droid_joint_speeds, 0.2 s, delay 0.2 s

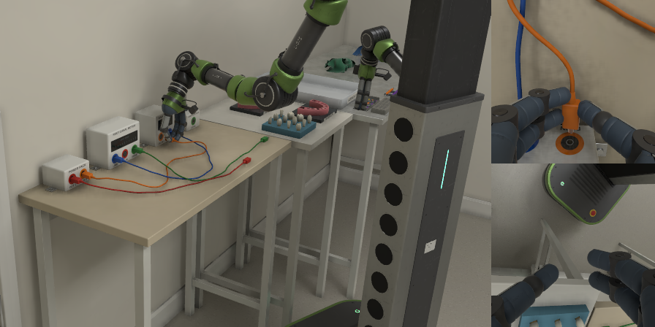R joints 3 -18 136 -11 -98 -139, 335 -212 124, -15 29 -94, -69 65 31, 27, tips 0 -22 146, 12 22 147, -12 21 147. L joints 12 20 77 -40 -98 -86, 570 397 39, 6 2 -100, -34 94 0, 7, tips 0 12 144, 12 -11 146, -12 -15 147. Torso joints 706. Base. Camera -1089 1409 769, 72 -57 -39, -60 -79 5

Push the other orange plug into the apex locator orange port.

[0.00, 0.00, 0.00, 0.00, 0.00, 0.00, 0.79, 0.000, 0.000, 0.000, 0.000, 0.000, 0.000, 0.000, 0.000, 0.000, 0.01, 0.12, -0.18, 0.00, 0.05, 0.03, 1.00, 0.000, 0.000, 0.000, 0.000, 0.000, 0.000, 0.000, 0.000, 0.000, 0.000, 0.000, 0.000, 0.00]
